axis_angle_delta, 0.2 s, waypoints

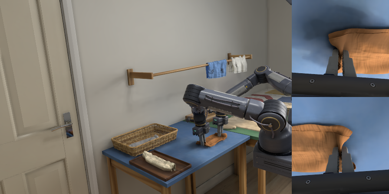R 525 -103 17, 0 12 -99, 0 -99 -12, 5. L 525 77 18, 0 -13 -99, 0 -99 13, 8. Base. Camera -386 1241 631, 76 -62 -20, -65 -76 -9

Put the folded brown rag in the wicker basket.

right position: 0.0 0.0 0.7; rotation: -0.87 -0.12 -0.48 0.1; gripper: 0.3
left position: 0.0 0.0 0.7; rotation: 0.96 0.26 -0.09 0.5; gripper: 0.5
base: 0.0 0.0 0.0
